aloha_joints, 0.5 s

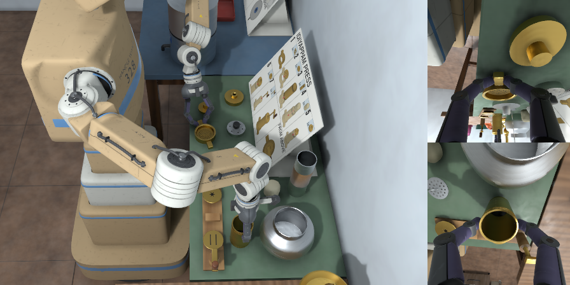R joints 105 47 -125 91 -64 8 -142, 409 -396 92, 1 0 -100, 8 -100 0, 53, tips 0 -35 146, 0 35 146. L joints 73 25 -113 114 -33 -31 -3, 297 38 15, 16 -49 -86, 95 30 0, 12, tips 0 15 145, 0 -14 146. Torso joints 493. Base. Camera 277 -942 1219, 4 59 -80, 100 -3 3
[1.272, 0.434, -1.972, 1.995, -0.572, -0.547, -0.050, 0.10, 0.000, 0.015, 0.145, 0.000, -0.014, 0.146, 1.826, 0.828, -2.189, 1.587, -1.116, 0.145, -2.475, 0.42, 0.000, -0.035, 0.146, 0.000, 0.035, 0.146, 0.493, 0.000, 0.000, 0.000]

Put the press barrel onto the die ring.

[1.269, 0.433, -1.973, 1.992, -0.570, -0.544, -0.053, 0.00, 0.000, -0.001, 0.138, 0.000, 0.009, 0.135, 1.924, 0.835, -2.151, 1.707, -1.211, 0.168, -2.424, 0.30, 0.000, -0.016, 0.142, 0.000, 0.008, 0.139, 0.493, 0.000, 0.000, 0.000]
